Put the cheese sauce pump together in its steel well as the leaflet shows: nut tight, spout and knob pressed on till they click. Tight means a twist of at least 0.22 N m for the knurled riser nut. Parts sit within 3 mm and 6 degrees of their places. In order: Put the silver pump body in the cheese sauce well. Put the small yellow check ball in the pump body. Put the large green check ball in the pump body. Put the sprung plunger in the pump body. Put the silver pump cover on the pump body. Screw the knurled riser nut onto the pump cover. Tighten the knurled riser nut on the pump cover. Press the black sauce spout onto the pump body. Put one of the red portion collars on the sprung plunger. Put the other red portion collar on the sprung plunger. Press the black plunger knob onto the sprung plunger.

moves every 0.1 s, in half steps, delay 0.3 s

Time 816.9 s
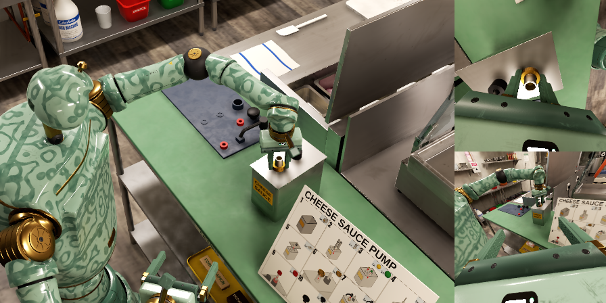C546 R476776433532519593595490470110e412821386 L533821544500600500401500489035e476764588

L497500500500504500500
L497500500500506500500
hold
hold
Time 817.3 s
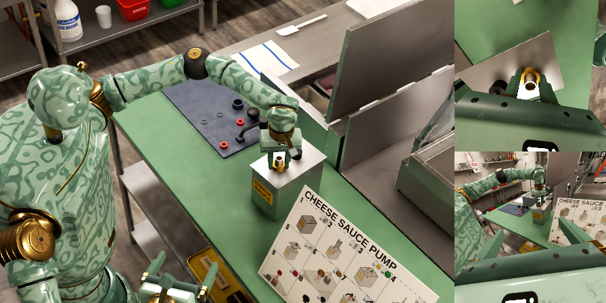C546 R476776433532519593595490470110e412821386 L533821544500600500400500493035e476764588

L498500499499506502500
L498500499499508502500
hold
hold
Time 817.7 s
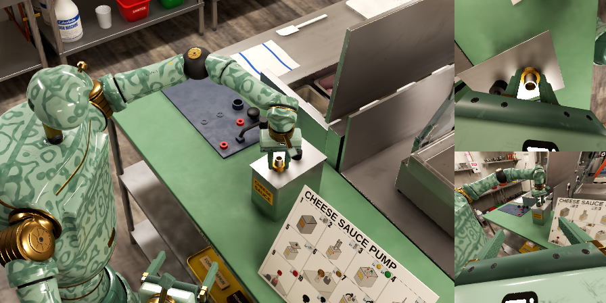C546 R476776433532519593595490470110e412821386 L533821544500600500400500496035e476764588

L497498500500504500500
L497498500500508500500
hold
hold
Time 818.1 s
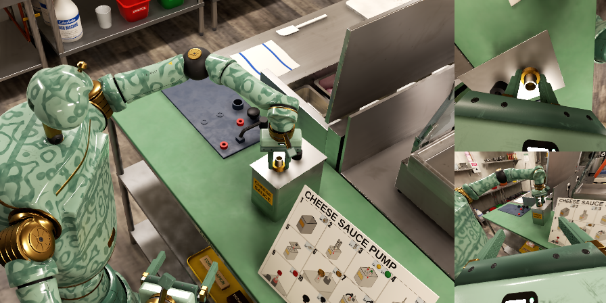C546 R476776433532519593595490470110e412821386 L533821544500600500400500499034e476764588

L497498500500504500500
L497498500500508500500
hold
hold
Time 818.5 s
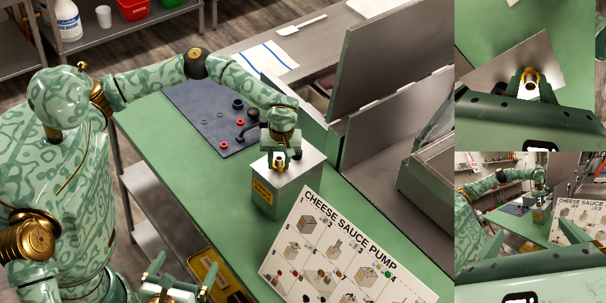C546 R476776433532519593595490470110e412821386 L533821544500600500400500502034e476764588

L497498500500504500500
hold
L498498499500504500500
hold
